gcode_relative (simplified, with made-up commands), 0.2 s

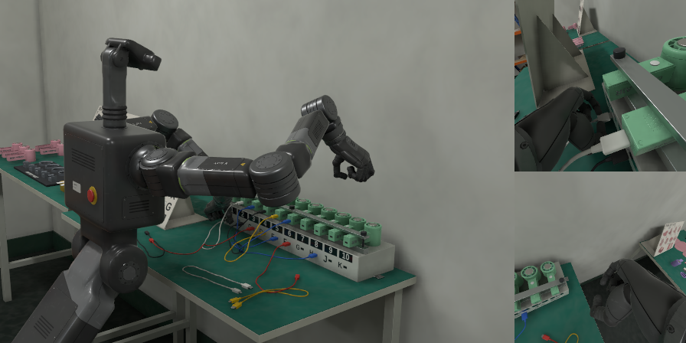R 471 -426 323, 14 26 -96, 65 -76 -10, 11, tips 18 28 107, 18 65 108, 7 44 74, -10 40 66, -21 40 60. L 529 219 23, 41 6 -91, 5 -100 -4, 4, tips 16 -33 106, 20 -59 108, 7 -45 63, -10 -43 56, -22 -42 51. Base. Camera -779 -1593 776, 60 76 -25, 78 -62 1

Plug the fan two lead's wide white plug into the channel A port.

T2 G91 G1 X0.0 Y0.0 Z0.0 A0.0 B0.0 C0.0 S0.0
T2 M100 (thumb) 0.0 -1.2 -1.2
T2 M100 (index) 0.1 1.2 -0.9
